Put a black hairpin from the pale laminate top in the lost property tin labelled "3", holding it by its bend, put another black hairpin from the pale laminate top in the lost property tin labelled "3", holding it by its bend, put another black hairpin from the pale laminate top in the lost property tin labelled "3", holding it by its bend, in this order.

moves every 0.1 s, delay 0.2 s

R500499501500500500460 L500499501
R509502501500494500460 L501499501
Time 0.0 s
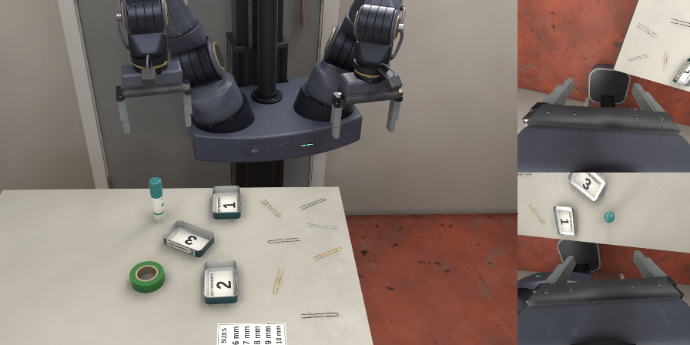C536 R452650502500600500402500479110e437575577 L558658511500600500402500479110e582576582

R523507501500486500460 L502500502
R535511501500478500500 L505500502
R543514500500473500500 L508499502
R550517500500469500460 L510499503
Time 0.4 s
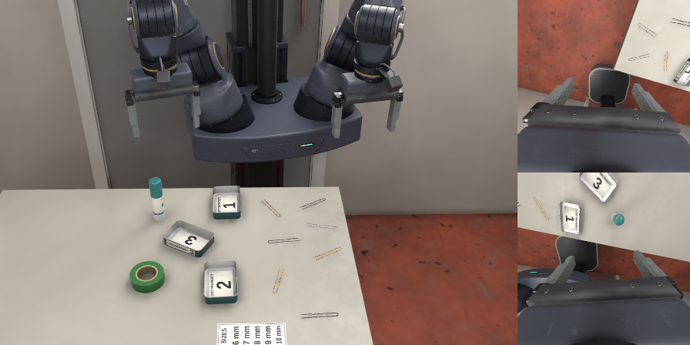C536 R461653502500600501408500461097e437575574 L558658511500600500402500478110e583576582

R554519500500466499460 L512500504
R559522500499463499460 L514500505
R560524500499462499473 L515499504
R561525501500461499500 L515499504
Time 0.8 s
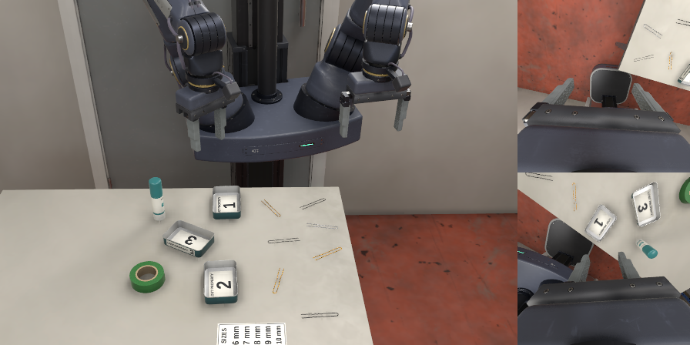C536 R483661501500600500438500422039e440577561 L563658512500600500402500479110e584576584

R562527500500461499500 L515500505
R560527500499462499500 L515500505
R557527500499464499500 L513499504
R555527500499465499500 L511499504
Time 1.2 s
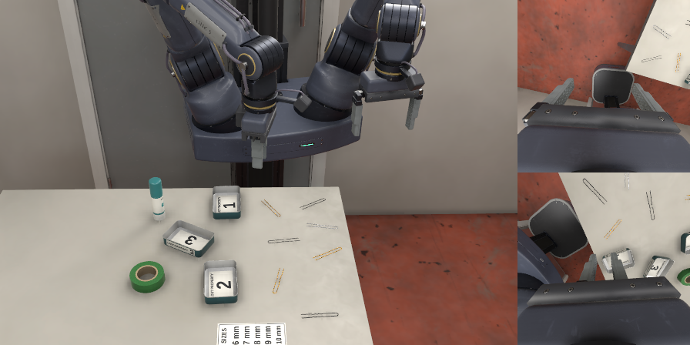C536 R509673501500600501491501400026e451583543 L570658514500600500402500478110e586575587

R551526500499468499500 L510499503
R545524500499472499500 L508499503
R538521500500475500500 L505499502
R524513499500484500500
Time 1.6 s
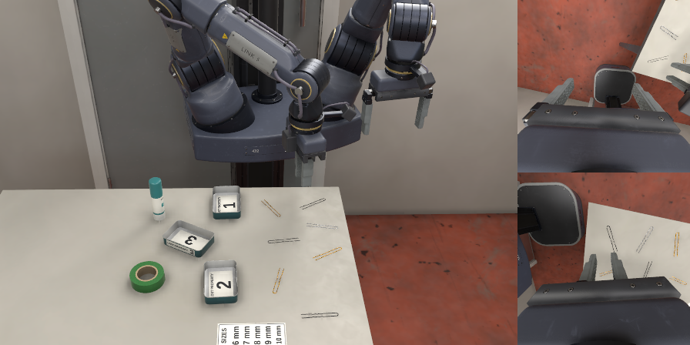C536 R532685501501600501538500408026e466592529 L574658515500600500402500479110e588575588

R510505500 L500499501
R501500500499499499500
R499499501
hold
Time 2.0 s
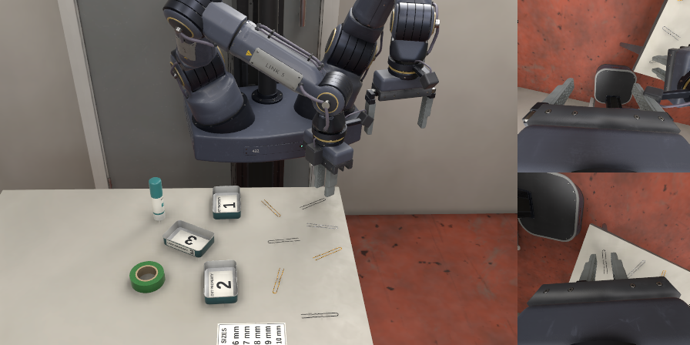C536 R538688500501600501551500414026e471596525 L575658515500600500402500479110e588575588

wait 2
R498499501 L499499501
hold
R499499501
hold
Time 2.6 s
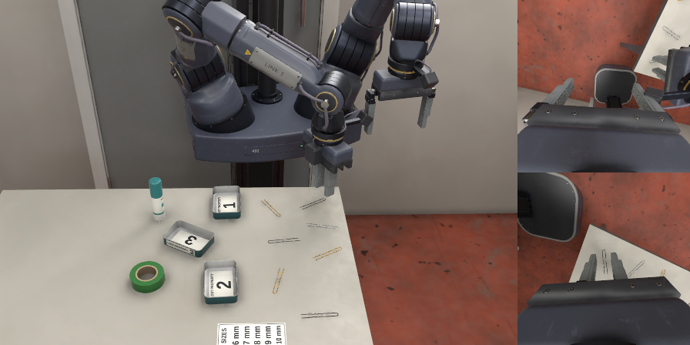C536 R538688500501600500551500414026e471596525 L575658515500600500402500478110e588575588

hold
R500507501500500500491
R500514501
R499515501e502509492
R499511500
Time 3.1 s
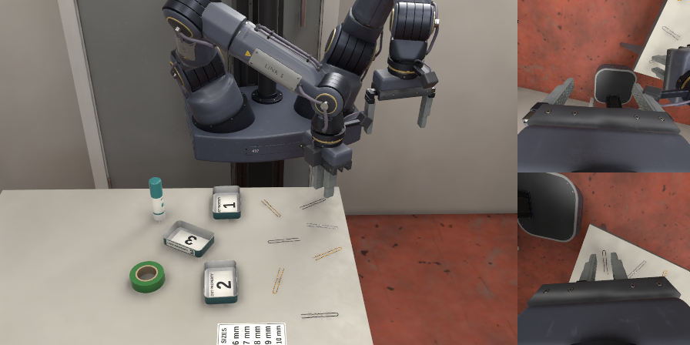C536 R538691501501600501551500414026e472597524 L575658515500600500402500479110e588575588

R499507500
R500504501
L499499502
R500501501500500500483
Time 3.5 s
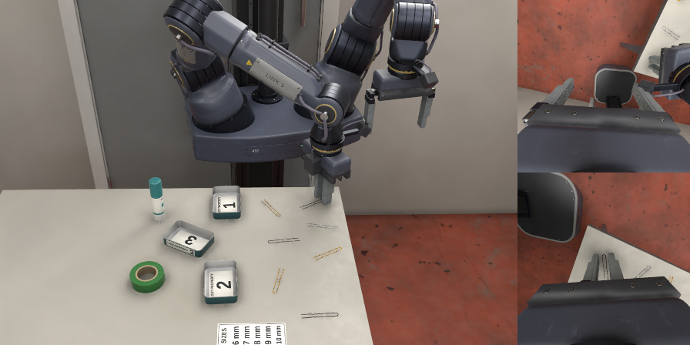C536 R538695500501600501551500414017e472599522 L575658515500600500402500479110e588575588

hold
hold
hold
hold
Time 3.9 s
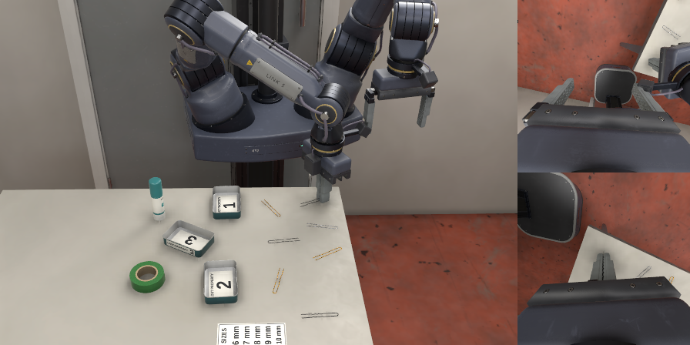C536 R538695501501600501551500414001e472599522 L575658515500600500402500479110e588575589

hold
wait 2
R499489501
R497478500500501500500
R488475495499506500500
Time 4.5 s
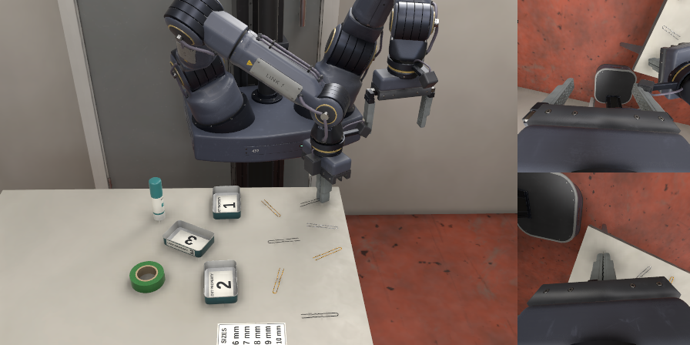C536 R538694501500600501551500414001e472599523 L575658515500600500402500479110e588575589

R476482488499511500500
R466486481499516501500
R460489477499519501500
R455491475499521501500
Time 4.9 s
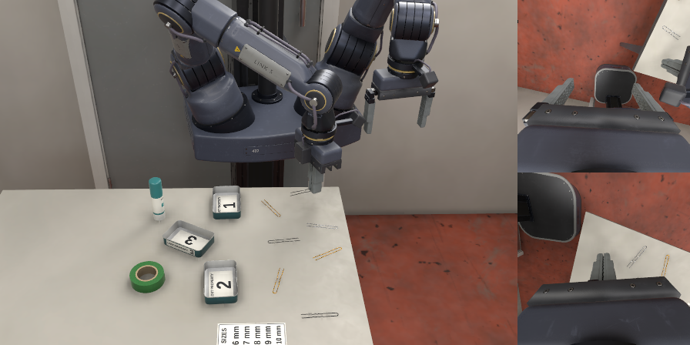C536 R529685496500600499538499407001e465594527 L575658515500600500402500479110e588575589

R452492474498522500500
R449494472498524500500
R448496471498525500500
R449498471498524501500
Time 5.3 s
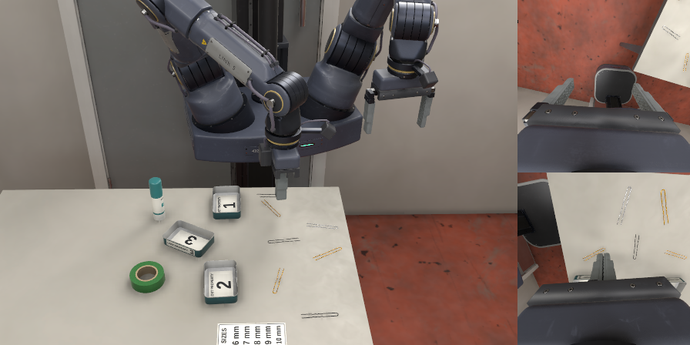C536 R509682484499600497506497400001e454590532 L575658515500600500402500479110e588575589

R452499473498523501500
R454501474498522500500
R457503476498520500500
R463507479498517500500
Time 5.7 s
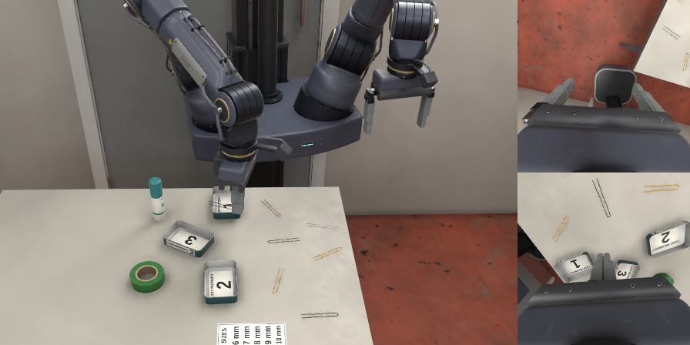C536 R488682472498600495471495404001e448590533 L575658515500600500402500479110e588575589

R472509484498514500500
R482507491
R494501498499503500500
hold
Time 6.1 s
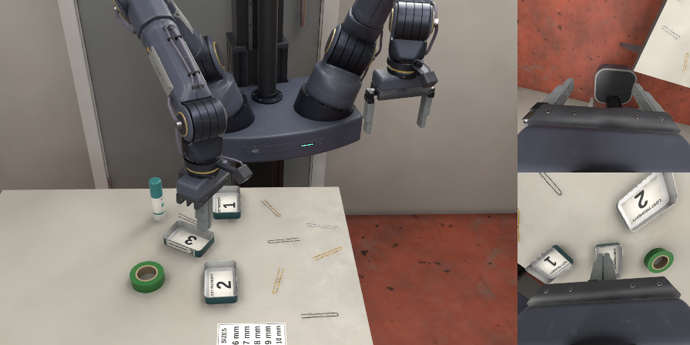C536 R475685465497600494452493412001e445593532 L575658515500600500402500479110e588575589

hold
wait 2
R501499501
hold
R501499501
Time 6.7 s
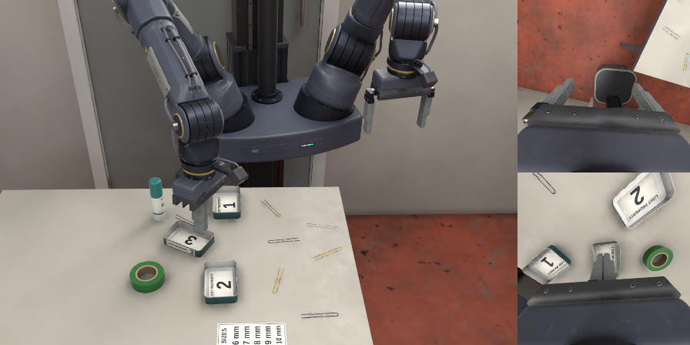C536 R475685465497600493452493413001e445592532 L575658515500600500402500479110e588575589

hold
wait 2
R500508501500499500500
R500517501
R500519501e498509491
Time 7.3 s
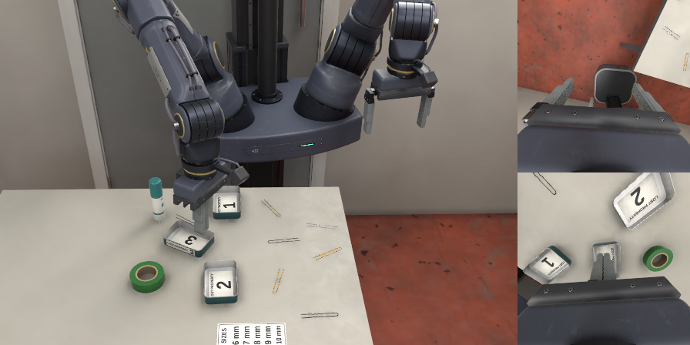C536 R475685465497600493452493413001e445593532 L575658515500600500402500479110e588575589

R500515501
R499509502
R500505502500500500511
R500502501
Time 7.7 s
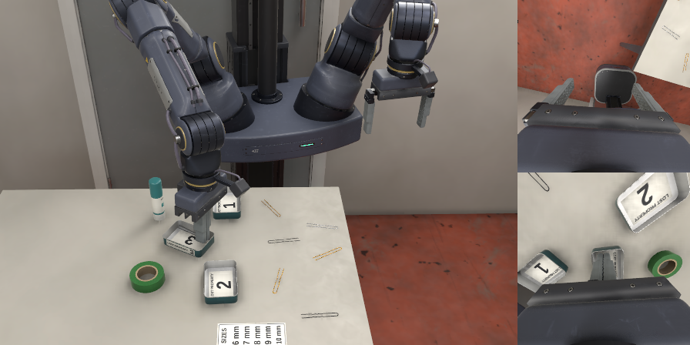C536 R475693465497600494452493412001e445595529 L575658515500600500402500479110e588575589

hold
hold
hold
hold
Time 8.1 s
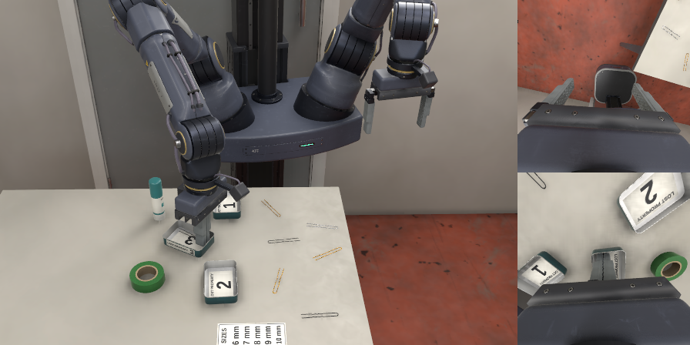C536 R475694465497600494452493412008e445596529 L575658515500600500402500479110e588575589

hold
hold
R500487501
R503476500499499500500
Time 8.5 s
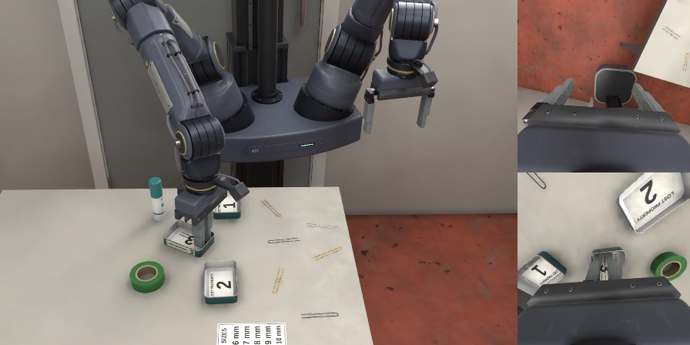C536 R475694465497600494452493412012e445596529 L575658515500600500402500479110e588575589

R514475492497496500500
R526481482496493500514
R536486473494490500500
R542490468492488500500
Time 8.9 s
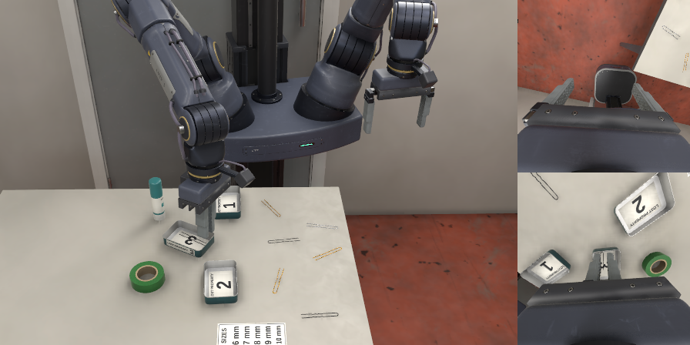C536 R481685461497599490457490410012e447594529 L575658515500600500402500478110e588575589

R548494464490486501500
R550497462489485501500
R552499461489485502500
R551501461489485502500
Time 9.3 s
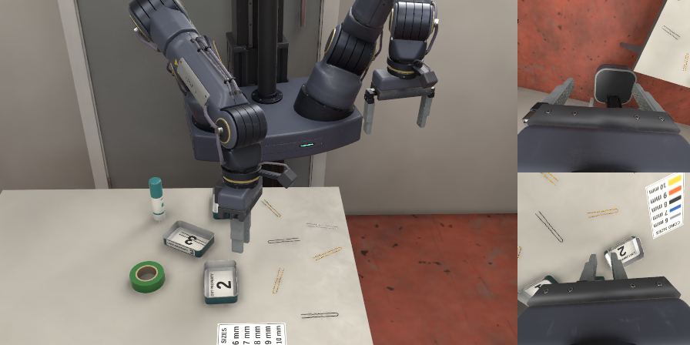C536 R500682446499597477476478406026e459601521 L575658515500600500402500479110e588575589

R550505463489485503500
R546508465489487503500
R538512470491489503500
R530514476492491502500
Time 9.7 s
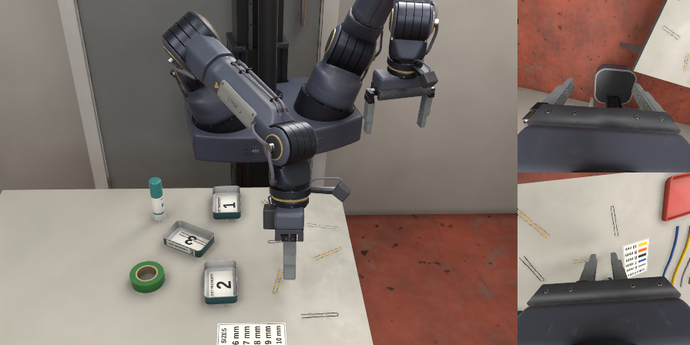C536 R521684430501593463497463407026e475613513 L575658515500600500402500478110e588575589

R518510486495494501500
hold
hold
R499499501499500500500
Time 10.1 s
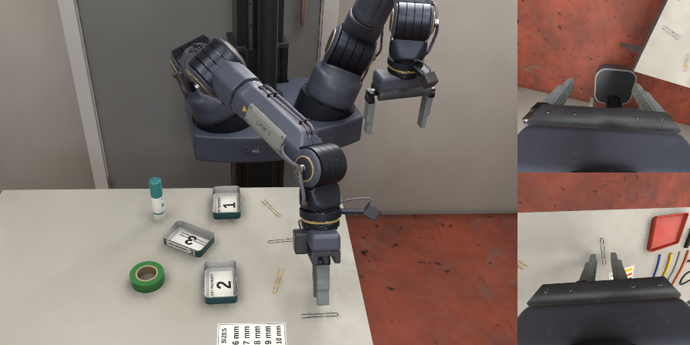C536 R530688423503591458506457410026e483621511 L575658515500600500402500479110e588575589

hold
R500500499500500500474
R501505487
R501511478
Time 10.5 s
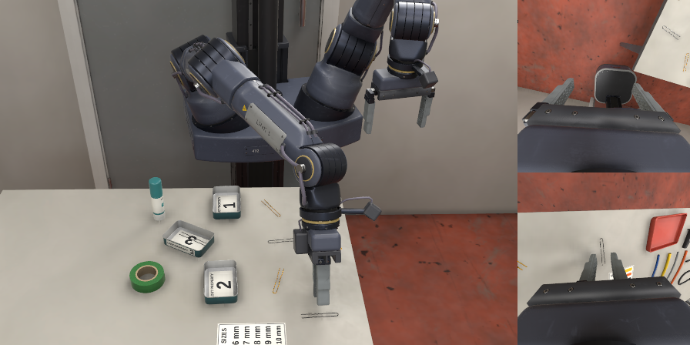C536 R530688422503590457506457410026e483621511 L575658515500600500402500478110e588575589

R501513483
R500510494
R499505501
R498504502
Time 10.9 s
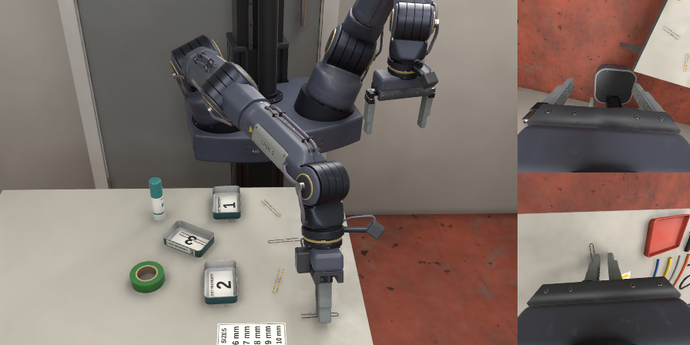C536 R530693416503590458506457410000e489633508 L575658515500600500402500479110e588575589

R499502504
R499501507
R499501509500498500500
R499501510500496500500
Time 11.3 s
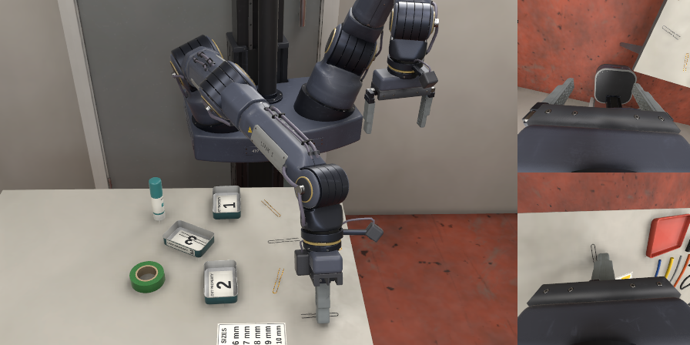C536 R530694417503590457506457410000e487630508 L575658515500600500402500479110e588575589

R499501510501496500500
R499501510501496500500
R499502510501496500500
R499502510501496500500
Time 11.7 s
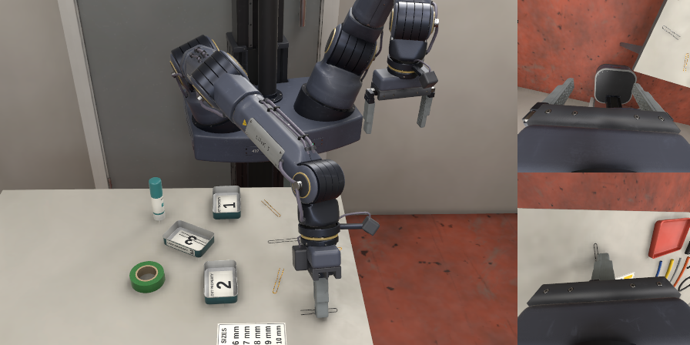C536 R530694420505590457511456411000e483625509 L575658515500600500402500478110e588575589

R499502509501496500500
R499502509500496500500
R498502509500496501500
R498502510501496501500
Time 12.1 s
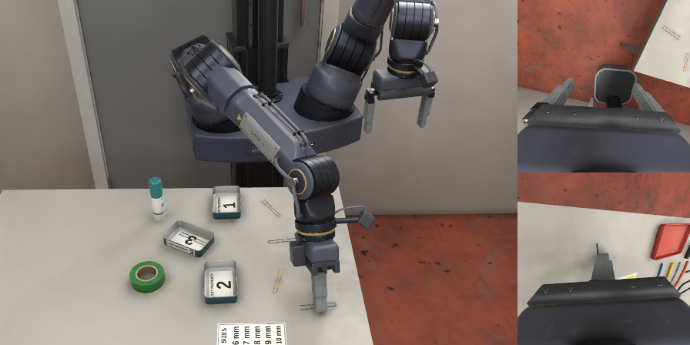C536 R530694423508590457516456412000e480622510 L575658515500600500402500479110e588575589

R498501509501496500500
R498501510501496500500
R498501510501496500500e491499499
R498501509501496500500
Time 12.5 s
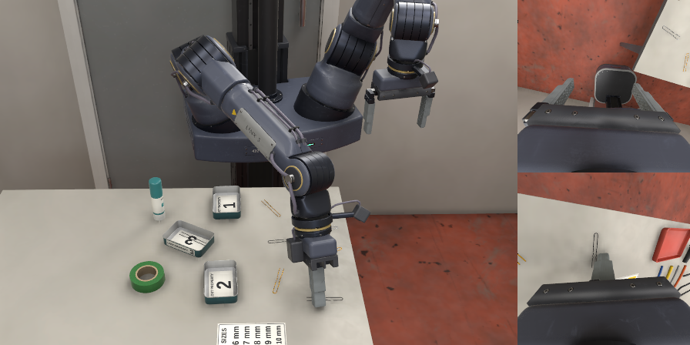C536 R529694426510590457521456413000e477619511 L575658515500600500402500479110e588575589

R498501509501496500500
R498501509501496501500
R497501509500496500500
R498501509500496500500
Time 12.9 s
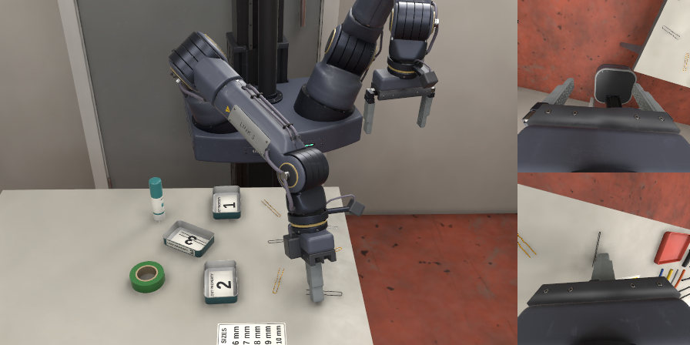C536 R529694429512590459527457414000e473617511 L575658515500600500402500479110e588575589

R497502510501496500500
R497502510501496500500
R497502509501496501500
R497502509501497501500
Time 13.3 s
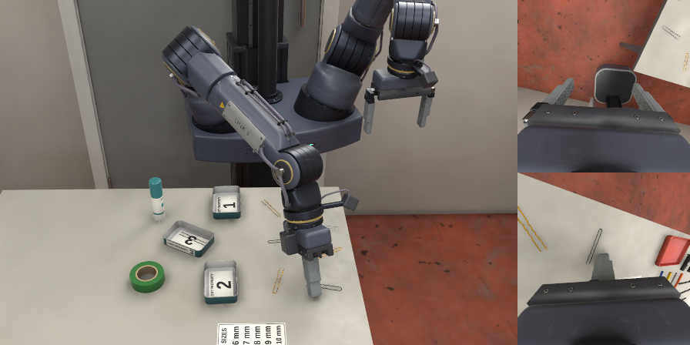C536 R528694432516590458531456416000e470615512 L575658515500600500402500479110e588575589

R497502509501497500500
R497501509501496500500
R497497507
R499492505503499502526
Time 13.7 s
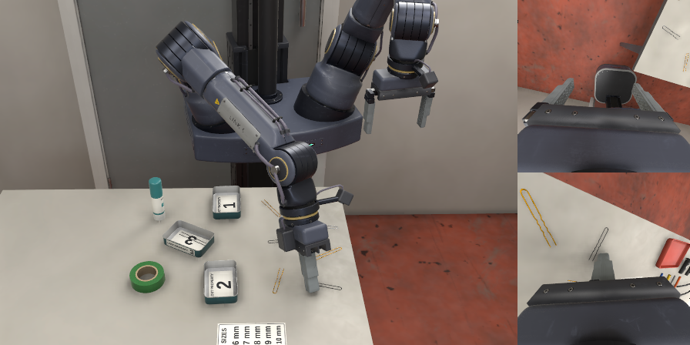C536 R527694435518590459536456418000e467613513 L575658515500600500402500479110e588575589

R503489506512500505500
R508490509521500509500
R508493510520500509500
R506495509515500506500
